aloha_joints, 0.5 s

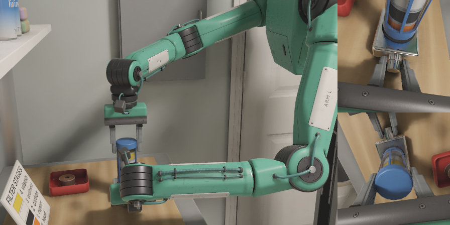R joints 70 -17 -87 48 -111 84 -33, 597 218 1002, 1 -1 -100, 99 16 0, 56. L joints 14 21 1 76 72 -85 95, 583 283 877, 17 -76 -62, -98 -22 1, 26. Torso joints 822. Camera 470 1197 1387, 1 -96 -28, -100 -1 -1
[0.238, 0.373, 0.012, 1.324, 1.251, -1.487, 1.656, 0.23, 1.229, -0.304, -1.516, 0.837, -1.929, 1.470, -0.582, 0.51, 0.822]

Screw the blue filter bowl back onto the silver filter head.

[0.238, 0.373, 0.012, 1.325, 1.251, -1.489, 1.660, 0.00, 1.185, -0.302, -1.437, 0.851, -2.028, 1.507, 0.553, 0.42, 0.822]
